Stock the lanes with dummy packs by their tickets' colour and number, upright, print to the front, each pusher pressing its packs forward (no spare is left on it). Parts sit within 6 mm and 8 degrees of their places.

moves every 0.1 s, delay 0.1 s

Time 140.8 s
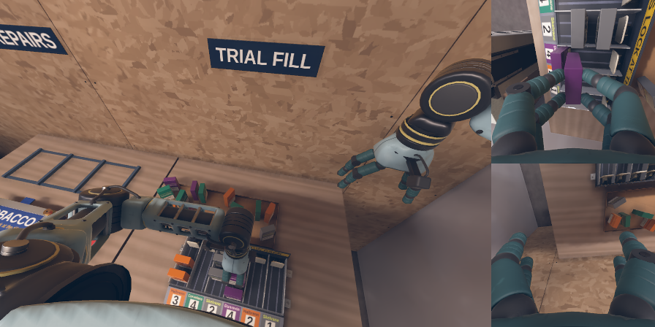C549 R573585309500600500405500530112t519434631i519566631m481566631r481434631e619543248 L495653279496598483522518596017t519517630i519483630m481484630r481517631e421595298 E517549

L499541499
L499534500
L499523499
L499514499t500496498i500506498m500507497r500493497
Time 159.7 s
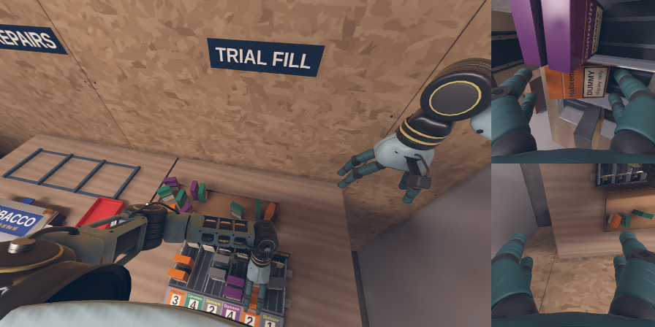C549 R573585309500600500405500530112t519434631i519566631m481566631r481434631e619543248 L509677271490590457520544588101t519559631i519441631m481441631r481559631e441606293 E517549

L496503486
L496502486
L496502485
L496502485
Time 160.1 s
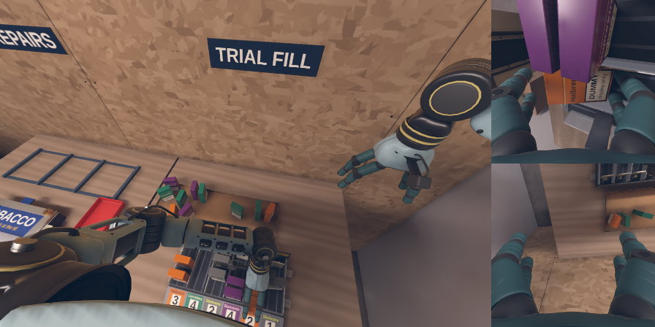C549 R573585309500600500405500530112t519434631i519566631m481566631r481434631e619543248 L508678267490590458520543588101t519559631i519441631m481441631r481559631e440607292 E517549

L496502486
L497503487
L497503488
L498503489
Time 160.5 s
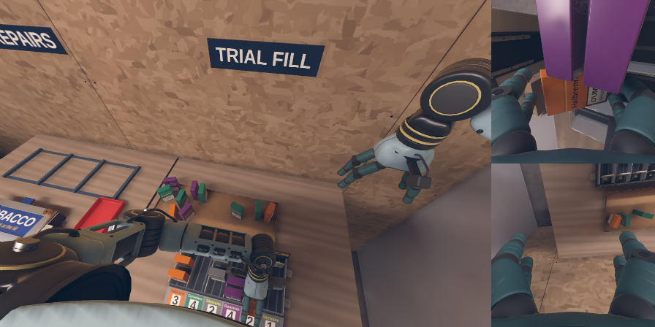C549 R573585309500600500405500530112t519434631i519566631m481566631r481434631e619543248 L507679262490590458520543588101t519559631i519441631m481441631r481559631e439608290 E517549

L497502489
L497501490
L497500490
L497500492
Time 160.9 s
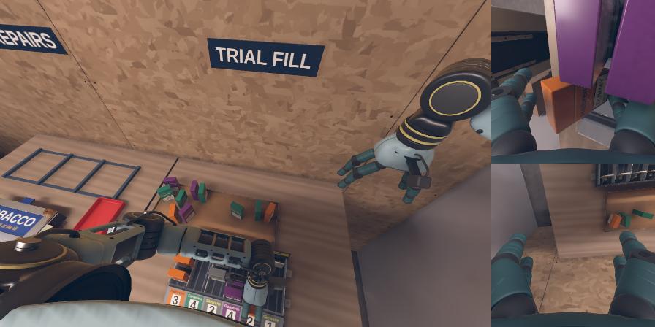C549 R573585309500600500405500530112t519434631i519566631m481566631r481434631e619543248 L506680259490590458520543588101t519559631i519441631m481441631r481559631e439609289 E517549

L498500493
L498500495
hold
hold
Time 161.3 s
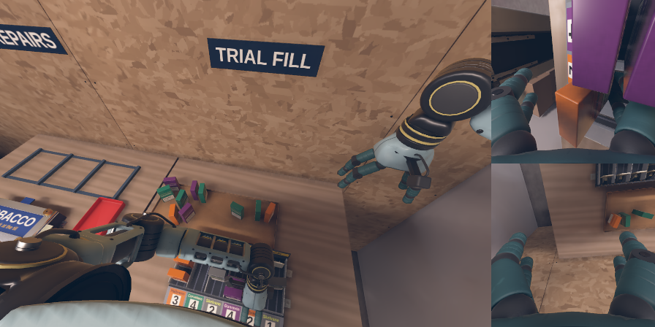C549 R573585309500600500405500530112t519434631i519566631m481566631r481434631e619543248 L506680257490590458520543588101t519559631i519441631m481441631r481559631e438609289 E517549

L500499501
L500498504
L501496507
L501492509
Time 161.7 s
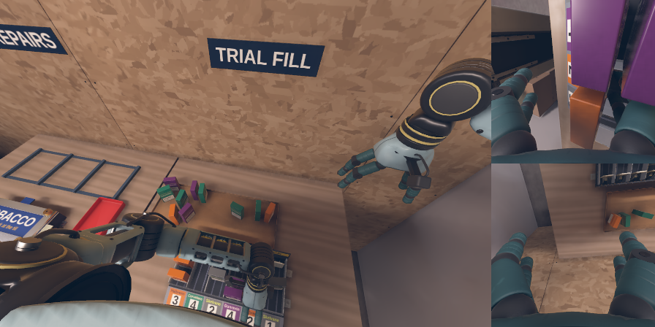C549 R573585309500600500405500530112t519434631i519566631m481566631r481434631e619543248 L506680258490590458520544588101t519559631i519441631m481441631r481559631e438609289 E517549

L502486511
L502479512
L502473513
L502467514
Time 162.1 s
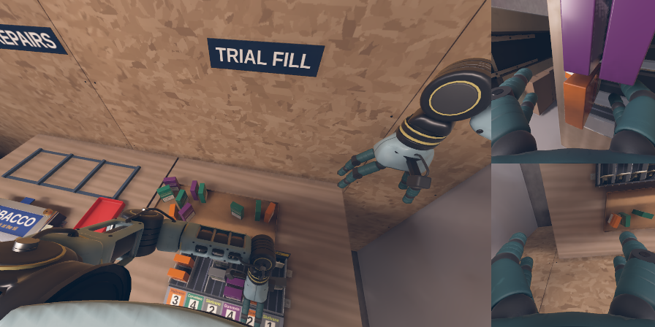C549 R573585309500600500405500530112t519434631i519566631m481566631r481434631e619543248 L507675261490590458520543588101t519559631i519441631m481441631r481559631e438608291 E517549

L502464515
L502463514
L502465512
L501472509
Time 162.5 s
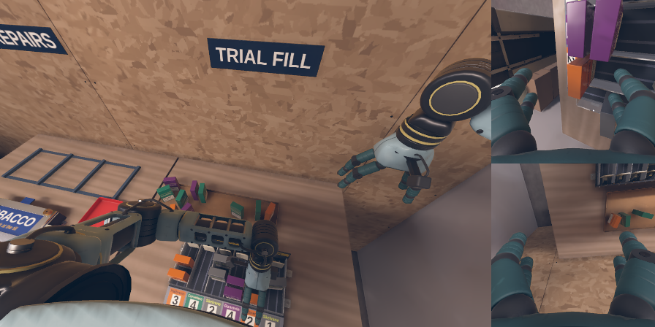C549 R573585309500600500405500530112t519434631i519566631m481566631r481434631e619543248 L508661267491590458520543588101t519559631i519441631m481441631r481559631e437604296 E517549

L501481506
L500490503
hold
hold
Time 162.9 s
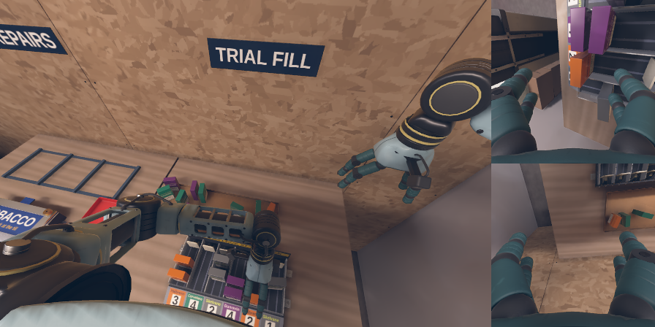C549 R573585309500600500405500530112t519434631i519566631m481566631r481434631e619543248 L508657269490590458520543588101t519559631i519441631m481441631r481559631e437602297 E517549

hold
L500500504500497500500t500495500i500506500m500506500r500494500
L502500510501494501500t500489500i500512500m500512500r500488500
L505501521504489502500t500489500
L508502531506484502500t500489500i500511500m500511500r500489500
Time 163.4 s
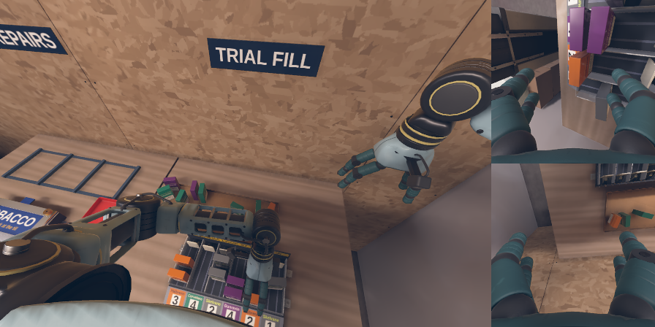C549 R573585309500600500405500530112t519434631i519566631m481566631r481434631e619543248 L509656271492590458516543589087t519552631i519448631m481448631r481552631e437602298 E517549

L510503540508480503500t500489500i500511500m500511500r500489500
L511503544508478503500t500489500i500511500m500512500r500489500
L511503546509477504500t500489500i500511500m500511500r500489500
L511503546509477504500t500489500i500511500m500512500r500489500
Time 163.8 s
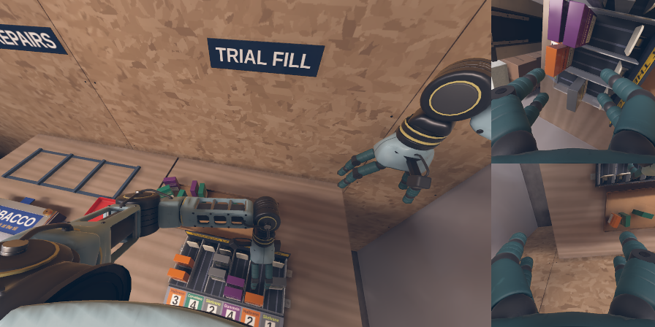C549 R573585309500600500405500530112t519434631i519566631m481566631r481434631e619543248 L512657282496593463497537593065t519540631i519459631m481459631r481541631e438601299 E517549

L512503546509476503500t500488500i500512500m500512500r500488500
L512503546509476503500t500489500i500512500m500512500r500488500
L512503546509476503500t500494500i500506500m500505500r500494500
L511503546509477504500t500496500i500506500m500505500r500494500
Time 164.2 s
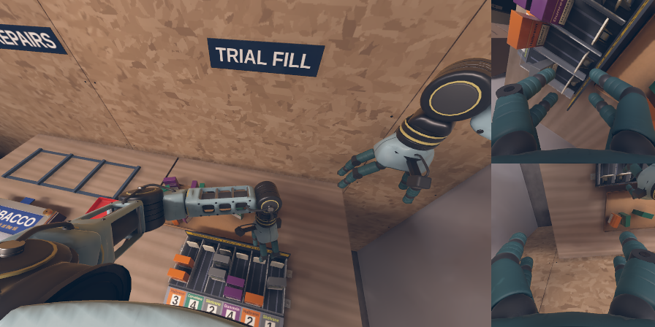C549 R573585309500600500405500530112t519434631i519566631m481566631r481434631e619543248 L517659298501596472469527591038t519526632i519472632m481473631r481528632e441599301 E517549

L512503546510477504500t500496499i500505499m500505499r500495499
L512503546510477504500t500493498i500510497m500511497r500490497
L512503545510477503500t500500499i500501500m500501500r500498500
L512503545509476503500t500502500
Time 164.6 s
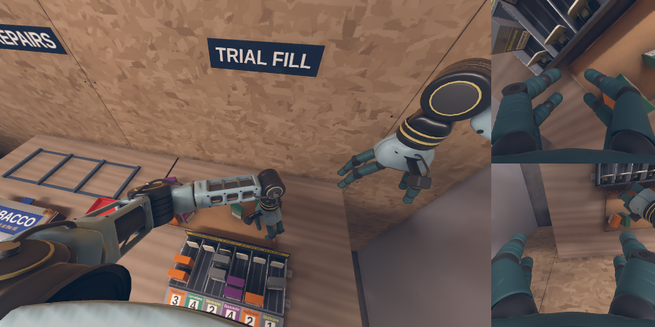C549 R573585309500600500405500530112t519434631i519566631m481566631r481434631e619543248 L522660317503599484442515580022t519519630i519481630m481481630r481520630e448597303 E517549

L512503545509476503500t500503501i500497501r500503501
L512504544509477503500
L510507539509480503500
L509511532508484503500
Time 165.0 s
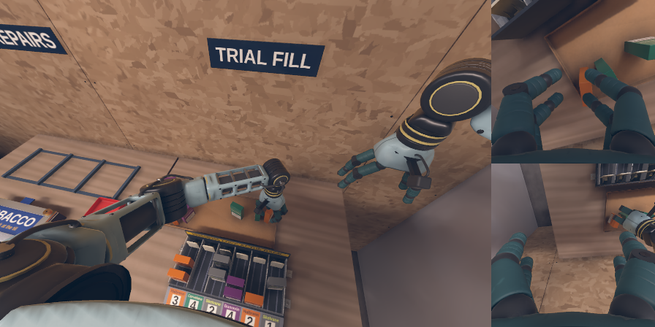C549 R573585309500600500405500530112t519434631i519566631m481566631r481434631e619543248 L525662330502600492424507564027t519522631i519478631m481478631r481521631e455595304 E517549

L505513521505489502500
L502513511503494501500
L500509504
L499504500
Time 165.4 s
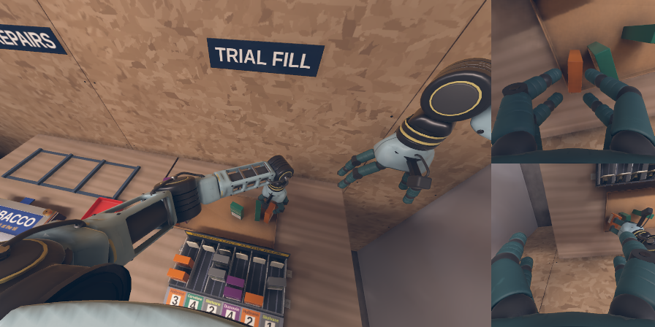C549 R573585308500600500405500530112t519434631i519566631m481566631r481434631e618543248 L528666340500600499414500551028t519522631i519478631m481478631r481522631e463593303 E517549

hold
hold
hold
L499504498
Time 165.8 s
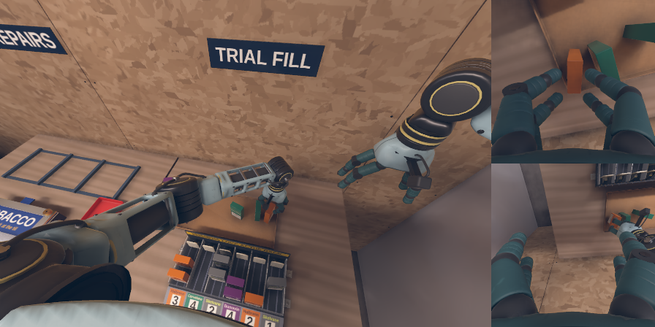C549 R573585308500600500405500530112t519434631i519566631m481566631r481434631e619543248 L528667340500600499414500551028t519522631i519478631m481478631r481522631e463593303 E517549

L499508497501501500500
L499510497
L499509497
L500509498
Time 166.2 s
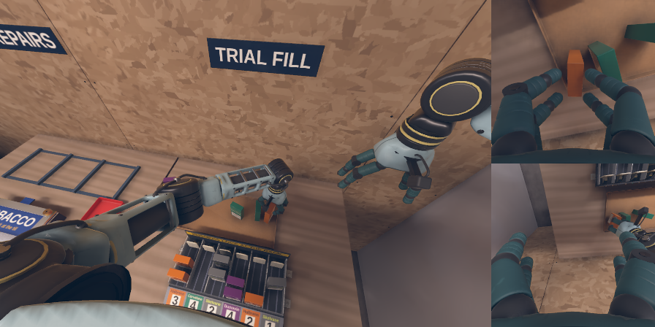C549 R573585308500600500405500530112t519434631i519566631m481566631r481434631e618543248 L528670339500600500415500552028t519522631i519478631m481478631r481522631e464594302 E517549

L501509498
L501507498
L500505498t500495500i500505500m500505500r500495500
L498502499500500499500t500497499i500505499m500506499r500495499
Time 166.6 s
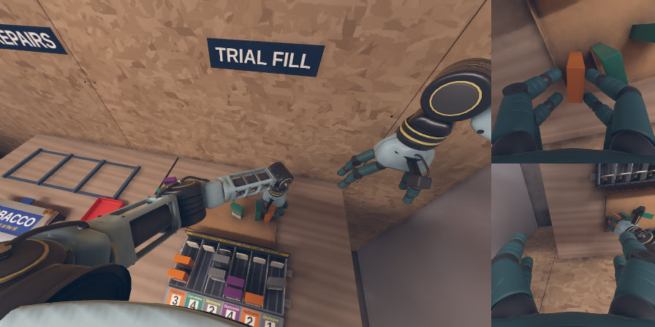C549 R573585308500600500405500530112t519434631i519566631m481566631r481434631e618543248 L529673339500600500415500552027t519522631i519478631m481478631r481522631e466594301 E517549

L497501500t500496500i500504500m500504500r500496500
Lt500497499i500504499m500504499r500496499
L497499500t500494498i500508497m500509497r500491497
L498496500t500493498i500511496m500511496r500489496
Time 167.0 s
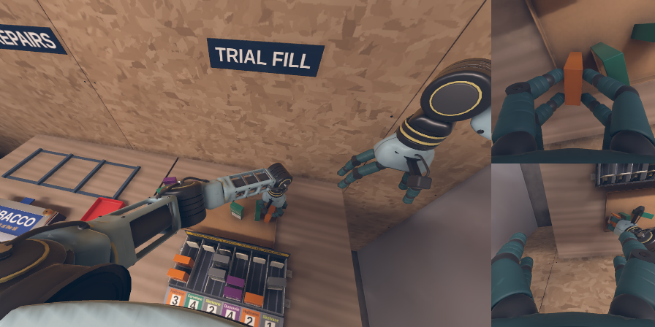C549 R573585308500600500405500530112t519434631i519566631m481566631r481434631e618543248 L528673339500600500415500552020t519518631i519482631m481482631r481518631e465594301 E517549

L498490499
L498478499
L498465499
L499450499
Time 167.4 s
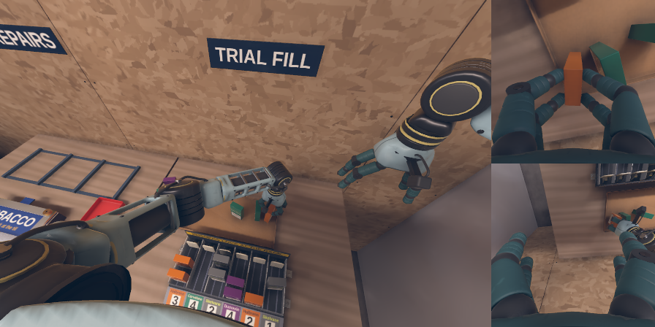C549 R573585308500600500405500530112t519434631i519566631m481566631r481434631e618543248 L528669339500600500415500552017t519517631i519483630m481483630r481517630e462594303 E517549

L498441498500501500500
L497441494499504500500
L495449488499507500500
L493465480498513500500
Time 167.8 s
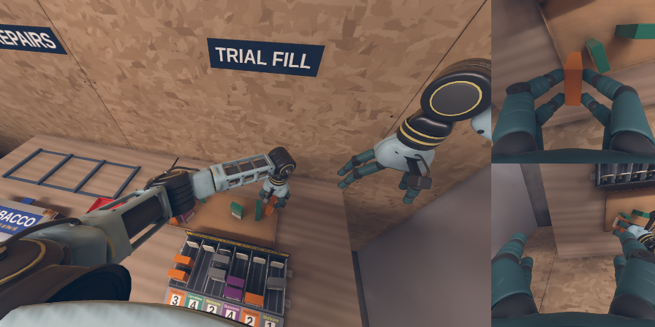C549 R573585308500600500405500530112t519434631i519566631m481566631r481434631e619543248 L528650338501600500416501554017t519517631i519483630m481483630r481517630e456590308 E517549

L491480472498518500500
L489492467497522500500e484506498
L488498463497524499500
L488501462497525499500
